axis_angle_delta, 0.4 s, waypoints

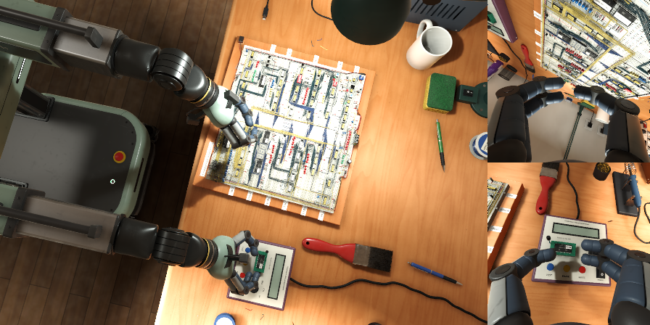R 782 -191 79, 70 -5 -71, 11 -98 18, 34, tips 0 -26 129, 12 25 131, -12 25 131. L 709 99 154, 64 -14 -76, -23 91 -36, 13, tips 0 16 130, 12 -14 131, -12 -14 131. Camera 742 -118 1010, -4 16 -99, 98 21 0

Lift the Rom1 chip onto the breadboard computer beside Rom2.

right position: 0.7 1.0 -0.9; rotation: -0.07 0.20 -0.98 2.5; gripper: 3.4; thumb: 0.0 0.0 0.0; index: 0.0 0.0 0.0; middle: 0.0 0.0 0.0
left position: -1.3 9.7 0.0; rotation: 0.80 0.15 0.59 0.2; gripper: 1.3; thumb: 0.0 0.0 0.1; index: 0.0 0.1 0.0; middle: 0.0 -0.1 0.0
